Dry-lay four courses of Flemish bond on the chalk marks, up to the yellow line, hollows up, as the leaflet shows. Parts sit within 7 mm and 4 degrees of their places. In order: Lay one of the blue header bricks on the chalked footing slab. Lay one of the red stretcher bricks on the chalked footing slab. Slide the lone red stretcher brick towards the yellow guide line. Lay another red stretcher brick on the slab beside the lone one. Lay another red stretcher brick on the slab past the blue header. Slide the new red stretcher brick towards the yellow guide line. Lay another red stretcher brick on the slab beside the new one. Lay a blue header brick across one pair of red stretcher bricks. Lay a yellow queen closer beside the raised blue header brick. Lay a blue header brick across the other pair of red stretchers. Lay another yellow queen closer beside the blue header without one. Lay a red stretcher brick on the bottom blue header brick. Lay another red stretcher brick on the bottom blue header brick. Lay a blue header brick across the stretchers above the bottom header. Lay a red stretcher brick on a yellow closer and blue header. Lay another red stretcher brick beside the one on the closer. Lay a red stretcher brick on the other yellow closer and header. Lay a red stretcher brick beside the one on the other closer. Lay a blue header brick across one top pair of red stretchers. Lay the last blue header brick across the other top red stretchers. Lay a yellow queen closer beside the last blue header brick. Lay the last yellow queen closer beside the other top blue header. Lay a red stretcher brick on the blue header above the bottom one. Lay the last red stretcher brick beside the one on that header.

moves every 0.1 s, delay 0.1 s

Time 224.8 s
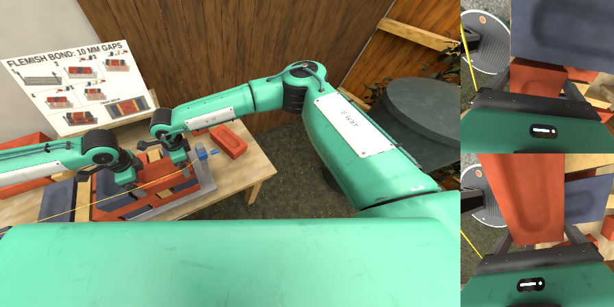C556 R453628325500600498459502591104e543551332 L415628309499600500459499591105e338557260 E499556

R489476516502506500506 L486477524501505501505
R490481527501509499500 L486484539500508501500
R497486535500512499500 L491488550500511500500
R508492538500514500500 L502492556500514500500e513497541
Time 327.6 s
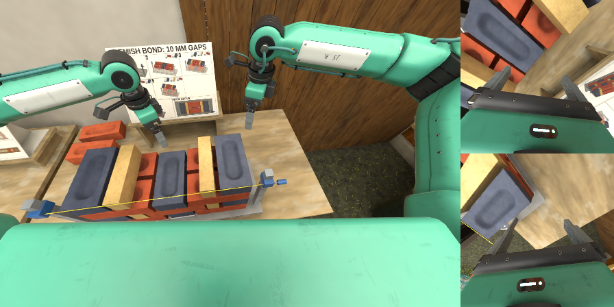C556 R518589347500600500535500594110e607539321 L436600339500600499442501582109e355548296 E499556

R482511504501495500500 L518501518500519500500e518497521
R482511504501495500500 L518501518500520500500
R482511504500495501500 L519501518501520500500
R482511505500495501500 L519501519501520500500
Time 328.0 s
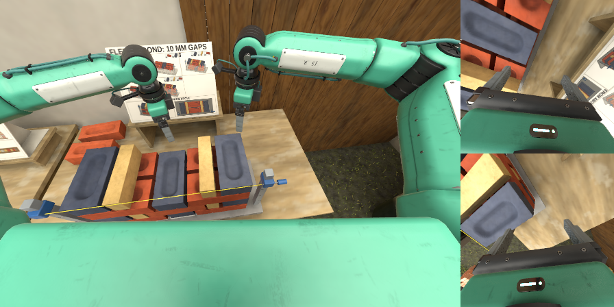C556 R509595350500600500527500596110e597542326 L444600348499600499472501596109e364547306 E499556

R482511505500495500500 L519501519500519500500
R482511504501495500500 L518501518500519500500
R484510503501496500500 L516501515501517500500
R487508503500497500500 L513500512501514500500
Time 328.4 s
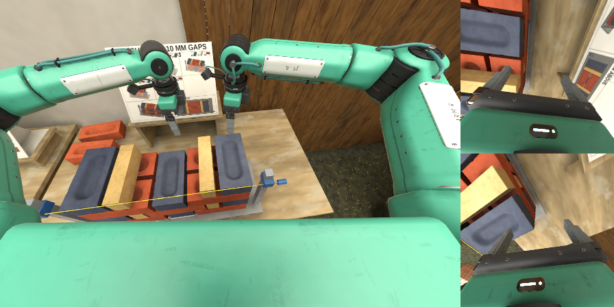C556 R501600352500600500520500598110e590544329 L452601356499600499499501600109e372548313 E499556

R491505502500498500500 L509499509501510500500
R494503501500498500500 L507499506501507500500
R496502500 L505499504500505500500
R498501500500499501500 L504499502500503500500
